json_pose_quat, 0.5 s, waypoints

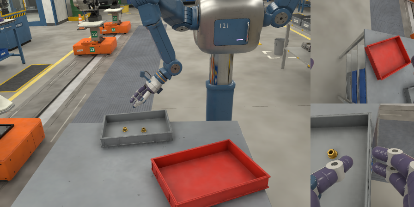R 374 -444 93, 24 -73 -64, -97 -24 -8, 25, tips 0 -21 145, 12 21 147, -12 21 147. L 642 233 424, 66 -33 -67, -7 -92 39, 126, tips 0 75 145, 12 -74 147, -12 -74 147. Camera 1503 -243 621, -90 -9 -42, -7 100 -6
{"right": {"position": [0.374, -0.444, 0.093], "rotation": [0.231, 0.703, -0.570, 0.357], "gripper": 0.025, "thumb": [0.000, -0.021, 0.145], "index": [0.012, 0.021, 0.147], "middle": [-0.012, 0.021, 0.147]}, "left": {"position": [0.642, 0.233, 0.424], "rotation": [0.196, 0.914, 0.040, 0.354], "gripper": 0.126, "thumb": [0.000, 0.075, 0.145], "index": [0.012, -0.074, 0.147], "middle": [-0.012, -0.074, 0.147]}}

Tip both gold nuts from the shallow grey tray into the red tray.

{"right": {"position": [0.369, -0.443, 0.045], "rotation": [0.227, 0.707, -0.566, 0.359], "gripper": 0.011, "thumb": [0.000, -0.011, 0.143], "index": [0.012, 0.013, 0.144], "middle": [-0.012, 0.013, 0.144]}, "left": {"position": [0.644, 0.234, 0.423], "rotation": [0.195, 0.914, 0.042, 0.354]}}
